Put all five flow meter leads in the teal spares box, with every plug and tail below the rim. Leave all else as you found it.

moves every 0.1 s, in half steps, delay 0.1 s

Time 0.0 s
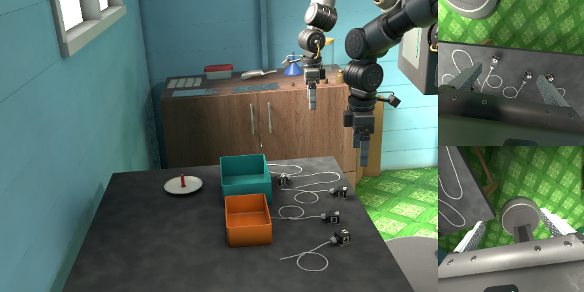C522 R570628649500600500512500599110e595516692 L582631541500600500488500401110e615525504

hold
R500494500 L500494500
R500482500e500482500 L500482500e500482500
R500466500e500466500 L502466501e498464499
R502452501e500454500 L502452501e500454500
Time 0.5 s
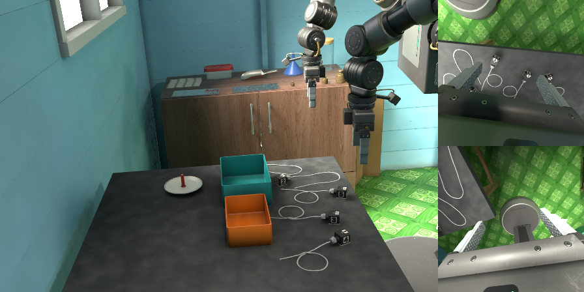C522 R570625649500600500512500599110e596515692 L582628541500600500488500401110e616523504

R502446501e504450502 L502444501e504450500
R500448500e504452502 L499448502e504452500
R500458500e500458500 L500458500e500458500
R500458500e500458500 L500460500e498458499
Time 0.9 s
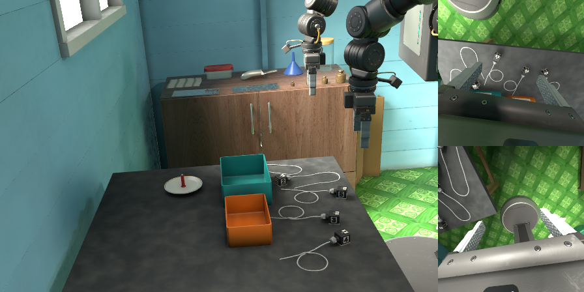C522 R570614649500600500512500599110e596505692 L582617541500600500488500401110e616513504

R500464500e498460499 L500464500e496460500
R500476500e495470497 L500474500e493470501
hold
R500498500
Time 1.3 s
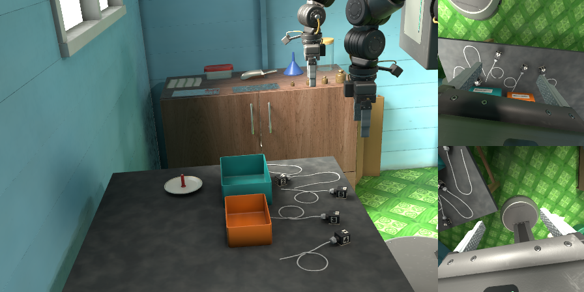C522 R570608649500600500512500599110e595496692 L582611541500600500488500401110e615505504

hold
hold
hold
B503500503
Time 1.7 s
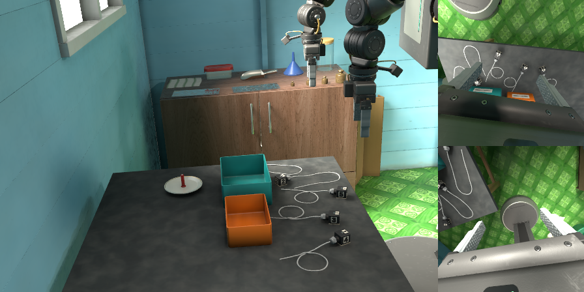C522 R570608649500600500512500599110e595496692 L582611541500600500488500401110e615505504

B514500512
B529501526
L494504499 B542501538
B547502542
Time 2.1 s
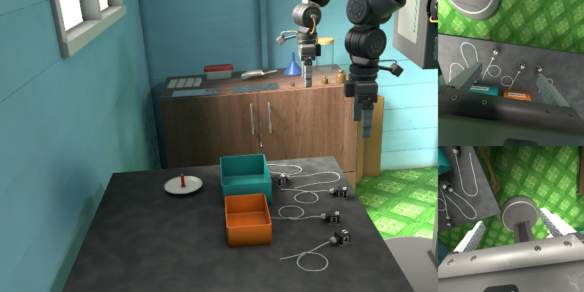C522 R560607642499600500505500600110e581496686 L580610536500600500494500400110e614505500

B544502540
B533501530
B517500513
L511492505
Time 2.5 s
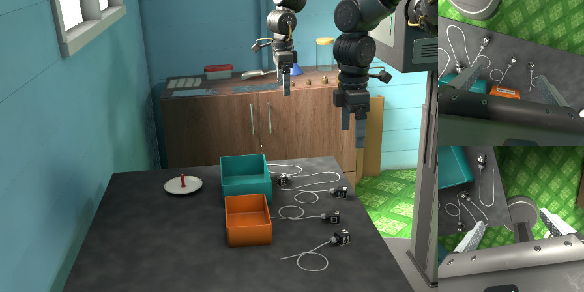C522 R543608631501600500497500600110e563496678 L572612527501600500503500400110e612505496

L510492507
hold
hold
hold
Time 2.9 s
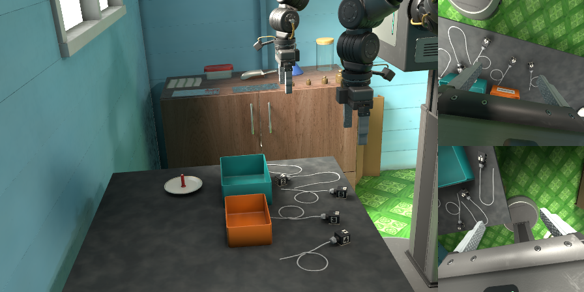C522 R546607633500600500497500600110e563496678 L574610528500600500503500400110e612505496

hold
R503498502
hold
hold
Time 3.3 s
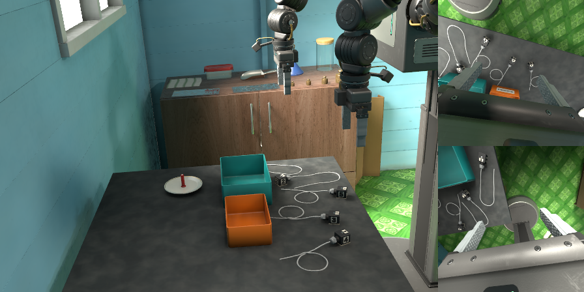C522 R545607632500600500497500600110e563496678 L574611527500600500503500400110e612505496

hold
hold
L501500496
L505498494500502500500
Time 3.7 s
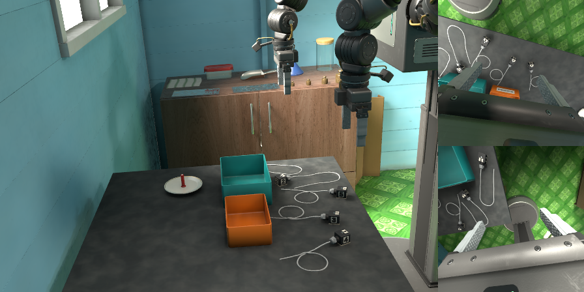C522 R545608632500600500497500600110e563496678 L573611527500600500503500400110e612505496

L510498490499506502500
L512500484500508503500e520506492
L514504478500510503500e528504488
L514504473500512503500e533508485
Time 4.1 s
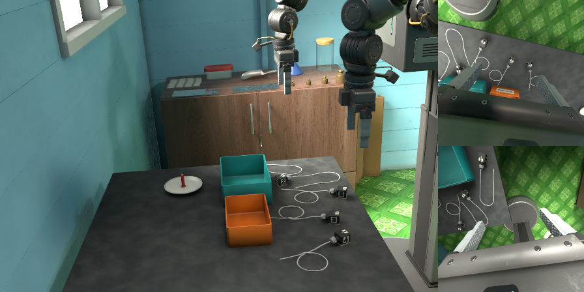C522 R545607632500600500497500600110e563496678 L575611525499600500499500400110e615506494

L520506472500514503500e540514482
L524508473500516503500e544518480
L529512477500520503500e547524480
L530518479503524502500e548530478
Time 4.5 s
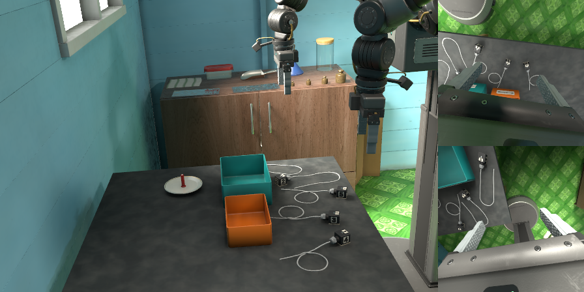C522 R545608632500600500497500600110e563496678 L580613519497600501488501401110e624509490

L529524484505528504500
L530528489505532504500
L531534498506536505500e544552480
L529540508506538505500e540560479
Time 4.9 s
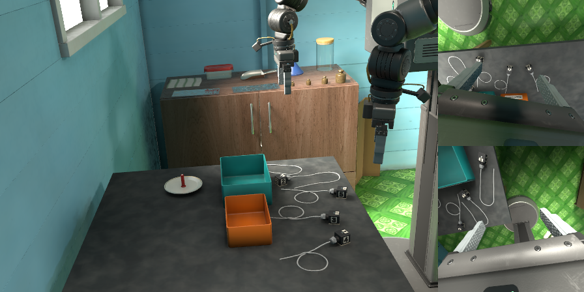C522 R545607632500600500497500600110e563496678 L586618516495600506466504406110e634516486

L525544520509544504500e531568481
L521548530511550505500e523574485
L513550539511554508500e517578487
L509548549510558510500e503580492
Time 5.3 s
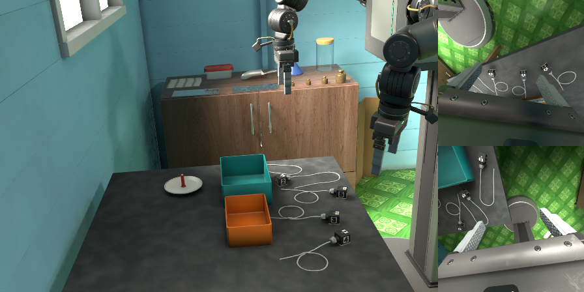C522 R545608632500600500497500600110e563496678 L591629522494598517432509427110e642535481

L502546558509564511500e490578493
L497544565511568513500
L496542571509572514500e469576502
L490534572508576516500e459566505
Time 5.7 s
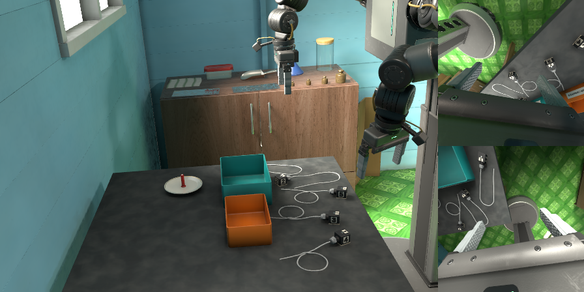C522 R545607632500600500497500600110e563496678 L591639535496596527405505468110e639551481

L484530573506580519500e446560510
L484524570503580520500e436548513
L486518564502580518500e431536517
L483514557500582520500e429528520
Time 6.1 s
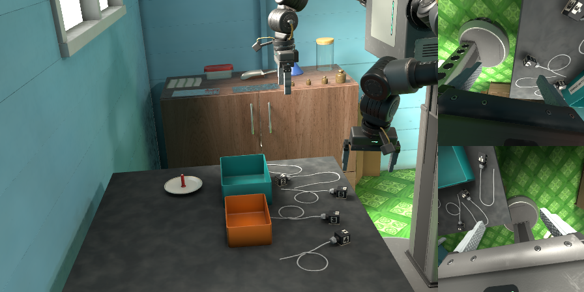C522 R545607632500600500497500600110e563496678 L588644550500595531404491527110e625562484

L484510550498582520500e425516522
L483506540496580519500e422504525
L482502532494578518500e428498524
L482500522492574519500e431490527
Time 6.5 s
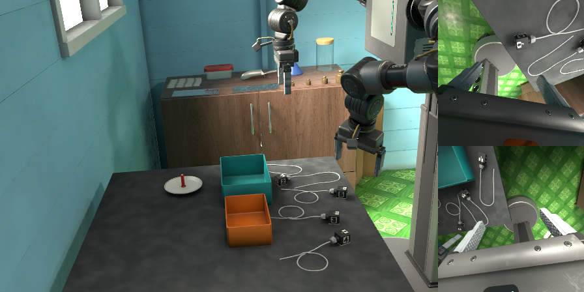C522 R545607632500600500497500600110e563496678 L584646558504596527438481576110e610564488

L482498514490572517500e433482528
L481496506488568516500e437476529
L481494499486562512500e441472527
L481492492487556511500e450464525
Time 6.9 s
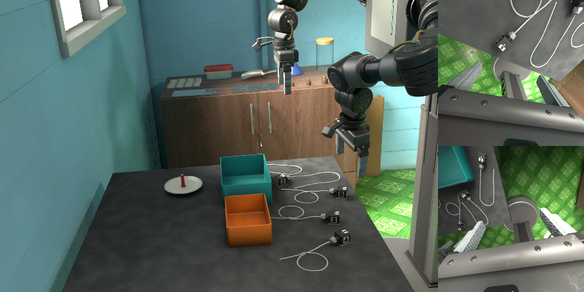C522 R545607632500600500497500600110e563496678 L581645560504598518480483596110e599560493

L481492489486552509500e455464522
L482490487487546508500e462468522
L485490487488538506500e470470518
L485490487489532505500e474476518
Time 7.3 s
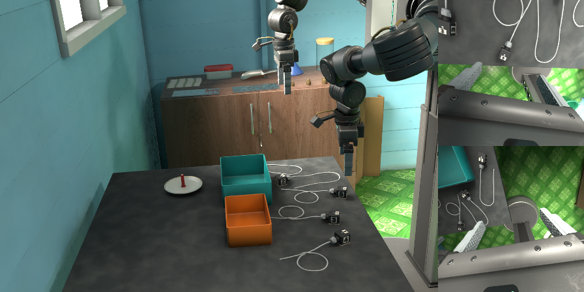C522 R545607632500600500497500600110e563496678 L577644558502600507517492598110e590553498

L487492488489526505500e478480514
L491494491492520504500e485486511
L495494494496512502500e493486507
L498498496497506500500
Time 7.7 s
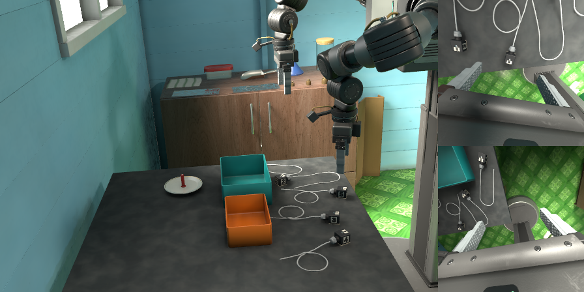C522 R545607632500600500497500600110e563496678 L574642555500600501535499594110e585548501

hold
L500500500
hold
hold
R498500516500506500500 L499508502500498500460
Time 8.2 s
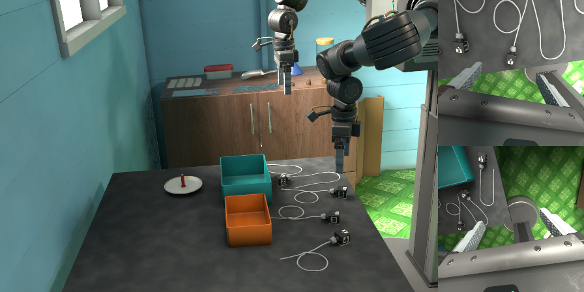C522 R545608632500600500497500600110e563496678 L574642555500600500536500593110e584548501

R497500538500512500500 L498518503500496500460
R493500571500522500500 L499536502500498500460
R488500602500532500500 L500550503500500500460
R487500624500540500500e476510628 L500562503500500500470
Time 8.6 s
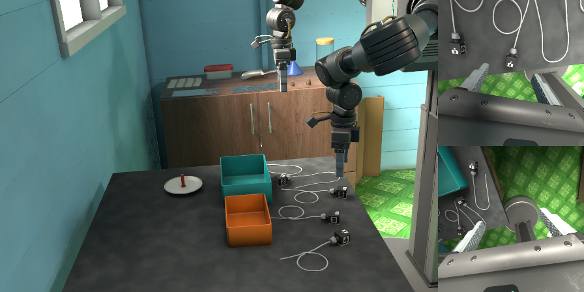C522 R544608643500600500509500600110e562495685 L574648555500600500535500594078e584551502

R488500632500544500500e474528649 L500564503
R488500629500542500500e483534646 L500562500
R488500615500538500500e495532630 L500558500
R492500583501528498500e501530594 L501544498
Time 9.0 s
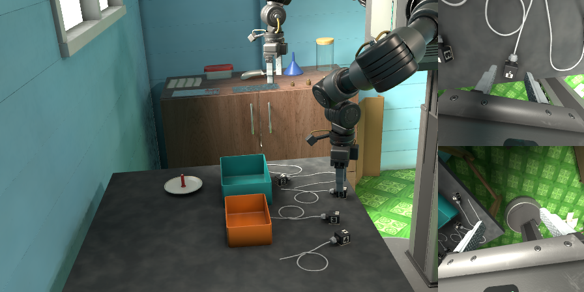C522 R541608670500600499539501592110e557499714 L574661555500600500535500594056e583560503

R495500551501518498500e505518555 L501526498502500501460
R498498523e504506522 L501512498502500501460
R501498506502502501500e501500506 L501504498500500500460
hold
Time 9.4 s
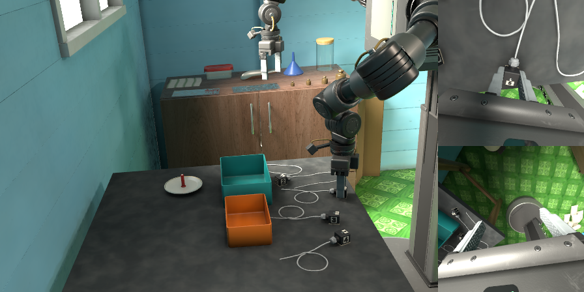C522 R540607680500600500549500587110e558503729 L574666555500600500535500594027e584564504

L500496500
L497480500
L493458503
L489420505
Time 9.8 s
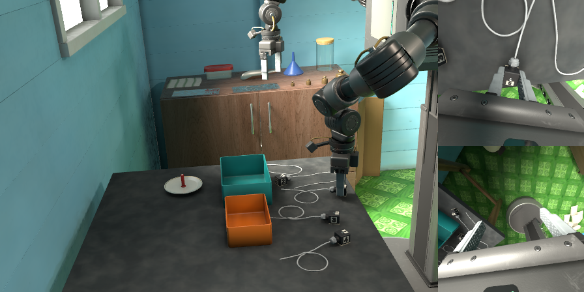C522 R540607679500600500549500587110e558503728 L573662555500600500535500594027e584562503

R500500500 L485386507e490422497
Re500500500 L481368509e491406499
L479362509498498499500e492390504
L472360512498492499500e493374513
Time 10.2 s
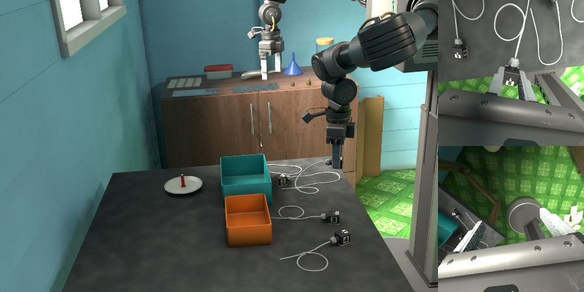C522 R540607679500600500549500587110e558503728 L570639557500600501535500594027e583549503

L462362519500482497500e495370524
L444376529501466498500e491386540
L427402539500448500500
L412440550500430500500e459446564
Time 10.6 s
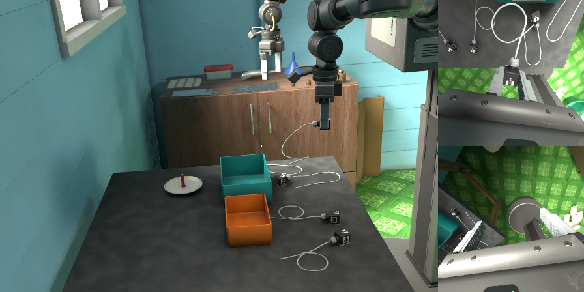C522 R540608679500600500549500587110e558503728 L561612561500600500517500599027e582523507

L399472558500416500500e444460581
L393492559500410500500e441480585
L392498560500408500500e442500584
L394500561500406500500e442512587
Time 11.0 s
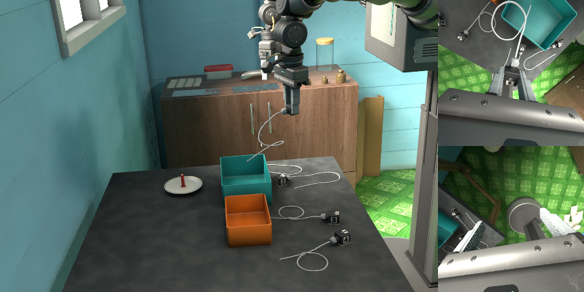C522 R540608679500600500549500587110e558503728 L539607573501600500456500590027e571515523

L394498561499404502500
L395500560500406503500
L400502556500412503500e458512598
L412500550499424502500e467508597
